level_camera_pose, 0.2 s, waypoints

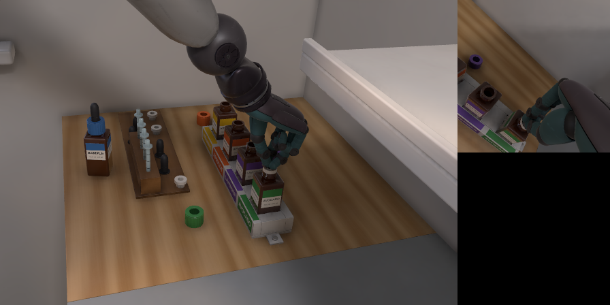R 94 407 632, 0 100 0, 91 0 42, 0, tips 15 42 124, 23 49 125, 6 49 125, -10 41 58, -21 40 52. Base. Camera 534, 4 53 85, 100 -7 0
R523602408500600500591500542000t500500500i500500500m500500500r500500500l500500500 B500500500

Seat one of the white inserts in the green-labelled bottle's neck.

R524596408500600500591500542000t501499499i501507501m500505500r500499502l500500502
